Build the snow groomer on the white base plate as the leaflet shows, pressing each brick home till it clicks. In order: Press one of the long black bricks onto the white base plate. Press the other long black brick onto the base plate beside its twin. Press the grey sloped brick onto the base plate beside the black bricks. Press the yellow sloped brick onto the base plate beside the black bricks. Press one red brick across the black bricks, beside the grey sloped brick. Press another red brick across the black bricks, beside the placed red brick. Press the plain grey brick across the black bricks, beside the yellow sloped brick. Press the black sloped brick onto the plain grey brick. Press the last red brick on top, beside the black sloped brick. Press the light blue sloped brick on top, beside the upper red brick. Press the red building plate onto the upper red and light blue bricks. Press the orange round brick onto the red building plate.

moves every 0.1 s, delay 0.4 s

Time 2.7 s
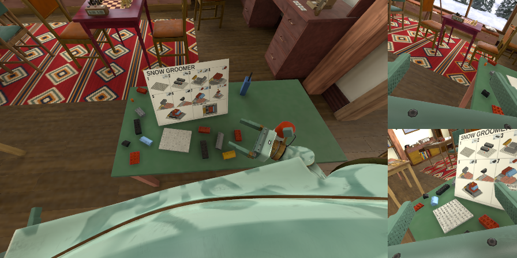C561 R536612310414506551552507585110e598591213 L374611241467508594594492534110e365541199

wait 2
L502501502499501502500
L505502505499503505500
L509503508498504508500
L512503511498506512500
L516504514497508516500
L519506517497509520500
L522507519497510523500
L525507521497512527500
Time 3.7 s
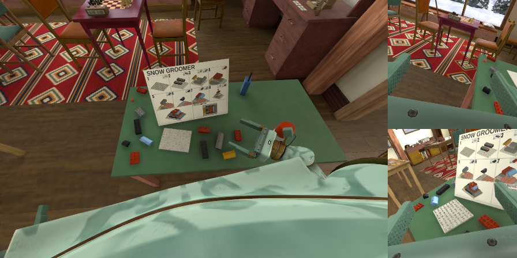C561 R536612310414506551551508585110e598591213 L376612243469507595595499531110e365542199

L528508524497513531500
L530509526498514534500
L531510527500514538500
L533510528501515542500
L534510529503515545500
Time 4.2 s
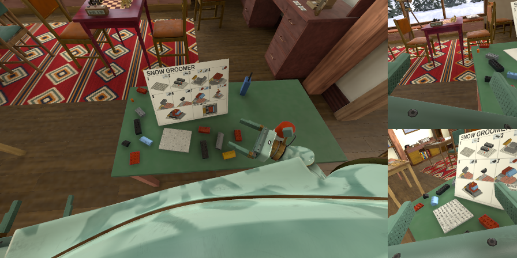C561 R536612310414506551551508585110e598591213 L388616254487503599590542511110e366548198

L535511531505515549500
L535512531507514551500
L533513532508514553500
L532514532510514556500
L529514533512514558500
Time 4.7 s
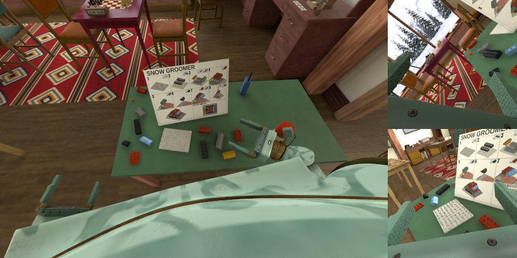C561 R536612310414506551551508585110e598591213 L403621267509501600546589495110e368557197

L527515535514515559500
L523515535515515560500
L519515536516515561500
L515514536516515560500
L511513536517515560500
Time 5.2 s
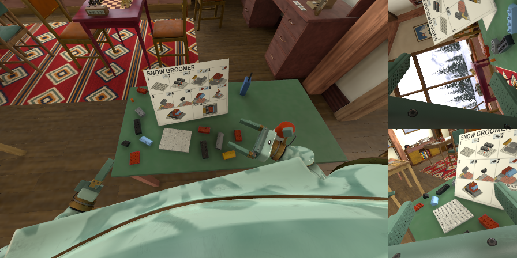C561 R536612310414506551551508585110e598591213 L421629286534506594442580516110e372569200

L507513535517516560500e513521513
L503512535516516558500e512518516
L499511534514517557500
L495510532513517556500e513517516
L492507530511518553500e513517516
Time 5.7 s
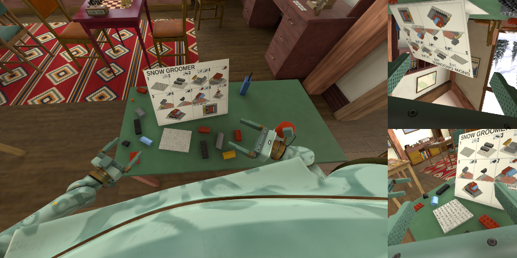C561 R536612310414506551552508585110e598591213 L430636305544523587415480549110e379581205

L490505528509518551500e514516516
L489503526508519549500e514514517
L487502524506519546500e514512517
L486501521504519543500e514511517
L486500518502518539500e513510516
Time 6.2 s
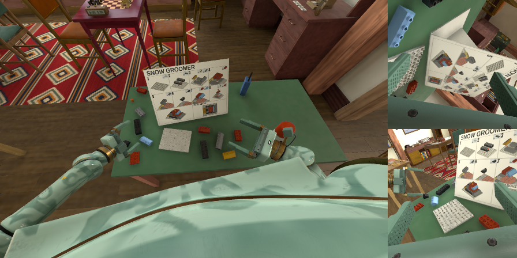C561 R536612309414506551552508585110e598591213 L428641322537545581493414551110e385590214

L486499515501518536500e512509516
L486498513499518533500e511507515
L487497511499517530500e511506514
L488497509498515526500e510505513
L490497507497514523500e509504512
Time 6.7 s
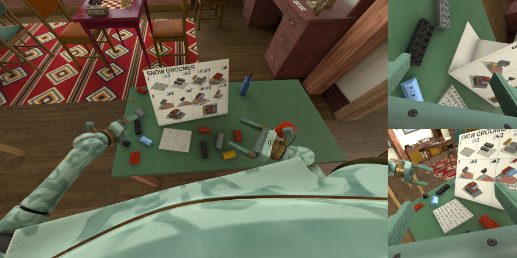C561 R536612310414506551551508585110e598591213 L422642333523561576566433534110e391596223

L491497505497512519500e508503510
L492497504498510516500e506503508
L493498503498509513500e505502507
L495498502498507510500e504502506
L497498502498505507500e503501504
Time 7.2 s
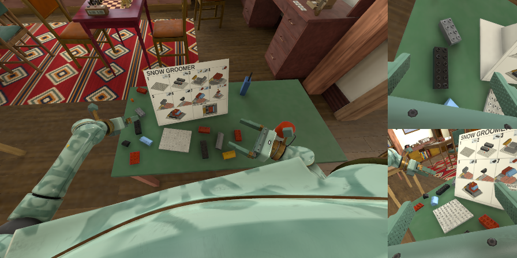C561 R536612310414506551551508585110e598591213 L415641339509573568598480507110e397599231

L498498501
hold
L500500499500500500500
hold
hold
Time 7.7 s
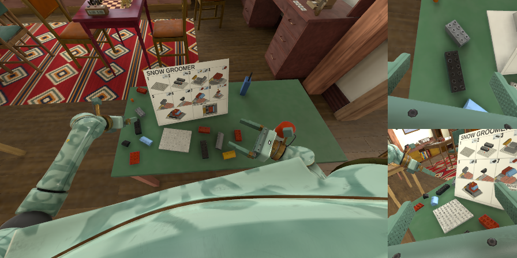C561 R536612309414506551551508585110e598591213 L412640340504576564600500494110e399600234

L508506504498493500460
L515513508497486500460
L520518509497483500466
L517521507496483500500
L514524506496483500500e538510514
L512523505497484500500e535507513
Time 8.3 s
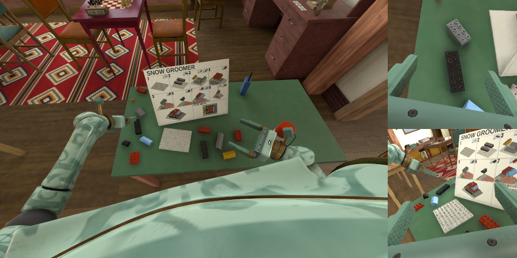C561 R536612310414506551551507585110e599591213 L414642342500578563600500500077e401600235

L508515502498490500500
hold
hold
hold
L495507502
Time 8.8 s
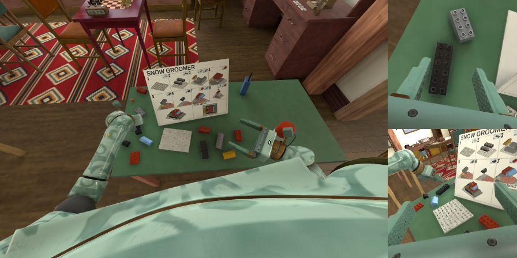C562 R536612309414506551552508585110e598591212 L421652345484581556596500528058e420606243

L491513504
L488516504500500499500
L489517504
L494517502
L499516501
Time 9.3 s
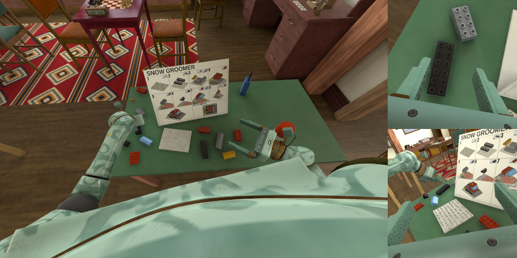C561 R536612310414506551551508585110e598591213 L420656346482581555595500531058e421606244

L501515500
L500513500
L500510499
L500506499
L500503500
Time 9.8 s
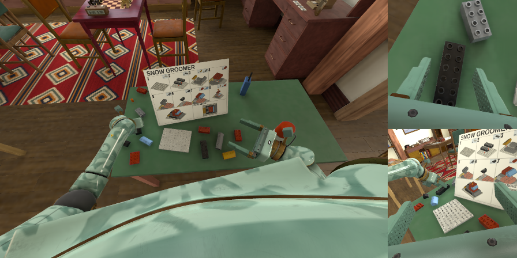C561 R536612309414506551552508585110e598591213 L416665347483581555595500531058e419605247

hold
hold
hold
L500499499500500500460
L500500499500500500460
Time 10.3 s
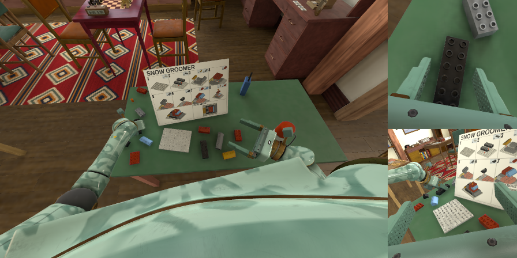C561 R536612309414506551551508585110e598591213 L416669347483581555595500531058e420605248

L500500500500500500460
L500500500500500500490
R500495500 L500493500500500500490
R500487500 L500480499500500500490
R500481499 L499467494e498504488
R500479499 L500460484
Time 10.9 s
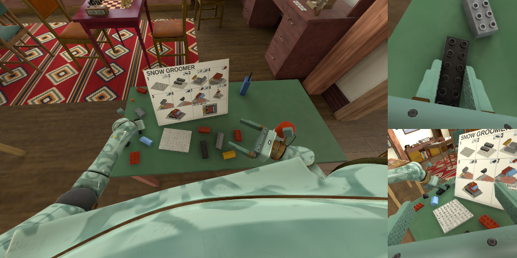C561 R536612310414506551551508585110e598591213 L416669347483581555595500531030e420605248

R500483500 L500461472
R500491500 L501466462
L501473455500499500500
L501479451
L502484449e498503454
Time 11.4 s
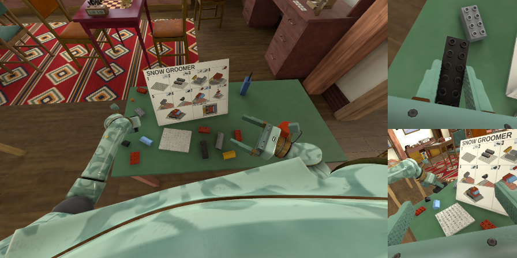C562 R536605309414506551551508585110e601589212 L417654343483581556595499530030e419606242

L502489448e500500452
L502495451499499501500
L501502458
L501506472
L501504487
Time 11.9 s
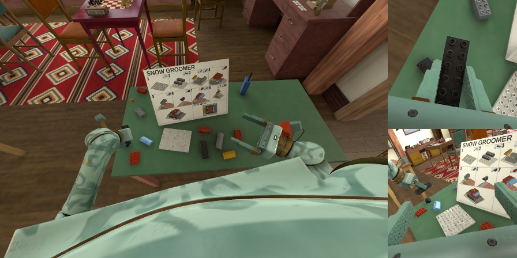C561 R536603309414506551551508585110e602588212 L418642318483581556595499530030e415609221

hold
hold
hold
B501499496
B502495486
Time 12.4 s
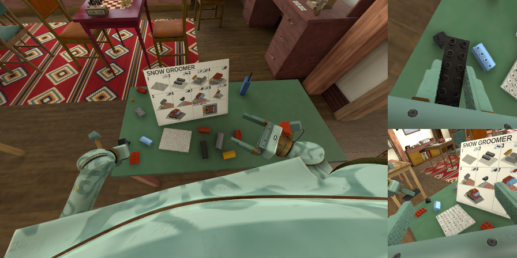C561 R536603309414506551551508585110e602588212 L419642303482581555595500531030e414607204

B505490471
B507486456
B509482443
B510478434
B510476428
B510475427
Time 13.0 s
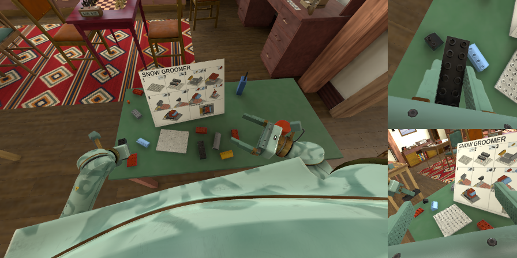C561 R537603310414506551552507585110e602588211 L419643303482582555595500531030e415607205

B511476428
B510478433
B509481442
B507485454
B505490469
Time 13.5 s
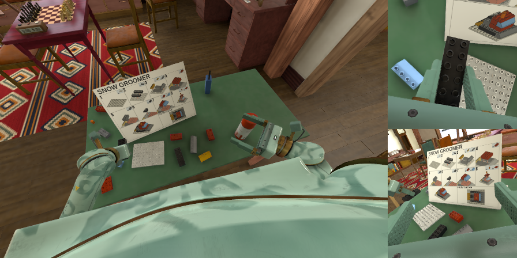C562 R536604309414506551551508585110e602588210 L419642303482582555595500531030e415607207

B502495484
hold
hold
hold
hold
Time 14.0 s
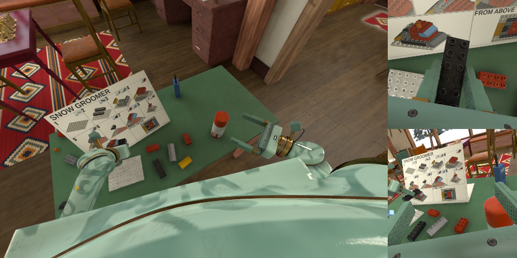C562 R536604309414506551551508585110e601588212 L419642303482582555595501531030e414607203

L494487502500494500500
L487473503500488500500
L481464507500484500500
L479461509500482500500
L477459511499481500500e531510540
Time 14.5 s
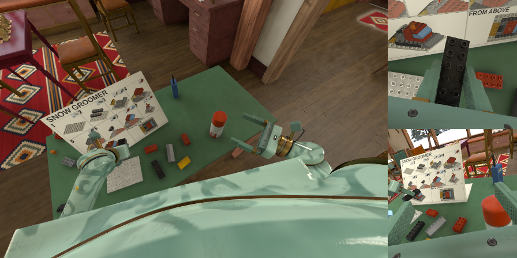C561 R536603309414506551551508585110e601588212 L419642303482582555595500531030e414607203

L476460511499481500500e533507547
L475460512499480500500e531503552
L474460512500480501500e527497556
L474461512500481501500
L474466509500481500500
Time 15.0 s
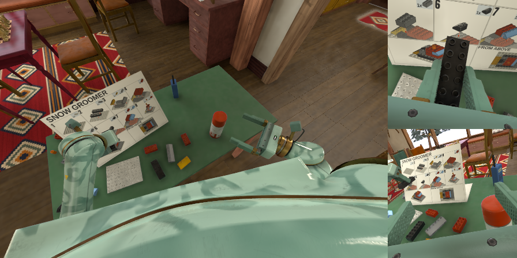C561 R536604309414506551551508585110e601588212 L410625307468582548583500555030e425611216

L480489500499481500500
L489514490499480501500
L499532483500480501500
L507539480500481500500
L512542480500481500500
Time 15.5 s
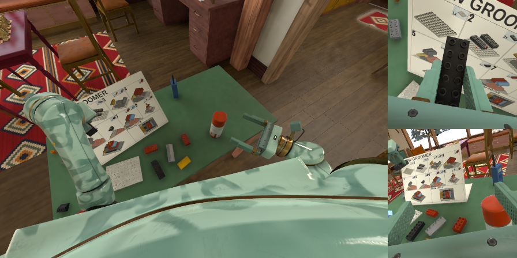C562 R536603309414506551551508585110e601588212 L396605313454582535559500581030e437609243

L514542481500481500500
L514542481500481500500e510503481
L515542481500481500500e505502483
L515542481500481500500e503502487
L515542482500482500500e502501491
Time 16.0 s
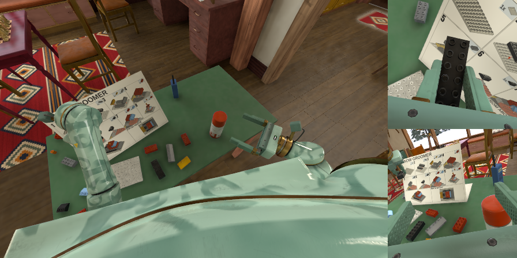C561 R536603309414506551551508585110e601588212 L396620305444581516527500596030e442611236

L515542482499481500500e500501494
L514541483500482499500e500500498
L512539485500483499500e501500501
L510534489500485499500e499500503
L505520494500491500500
